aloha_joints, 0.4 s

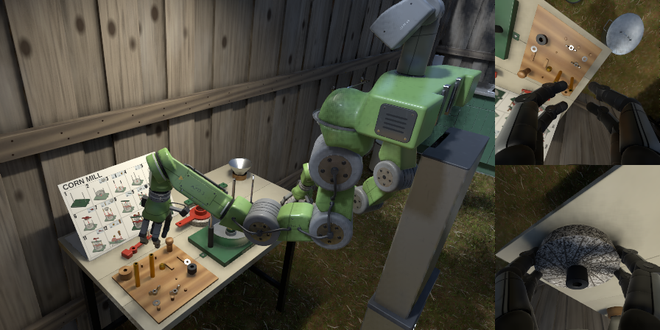R joints 22 -17 37 69 154 81 75, 475 -372 15, 29 -17 -94, 50 87 0, 106, tips 19 -61 147, 18 61 147, -18 66 147, -18 -65 146. L joints 25 -7 69 54 53 -140 -32, 507 397 247, 12 7 -99, -50 87 0, 30, tips 19 23 147, 18 -23 147, -18 -23 147, -18 23 146. Torso joints 808. Base. Camera -198 866 932, 55 -69 -46, -76 -65 7
[0.431, -0.119, 1.210, 0.944, 0.922, -2.437, -0.551, 0.24, 0.019, 0.023, 0.147, 0.018, -0.023, 0.147, -0.018, -0.023, 0.147, -0.018, 0.023, 0.146, 0.393, -0.296, 0.639, 1.196, 2.689, 1.415, 1.305, 0.84, 0.019, -0.061, 0.147, 0.018, 0.061, 0.147, -0.018, 0.066, 0.147, -0.018, -0.065, 0.146, 0.808, 0.000, 0.000, 0.000]

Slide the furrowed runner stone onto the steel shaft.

[0.433, -0.123, 1.211, 0.948, 0.924, -2.438, -0.553, 0.24, 0.019, 0.023, 0.147, 0.018, -0.023, 0.147, -0.018, -0.023, 0.147, -0.018, 0.023, 0.146, 0.396, -0.335, 0.693, 1.252, 2.666, 1.491, 1.270, 0.73, 0.019, -0.032, 0.148, 0.018, 0.012, 0.143, -0.018, 0.014, 0.145, -0.018, -0.012, 0.143, 0.808, 0.000, 0.000, 0.000]
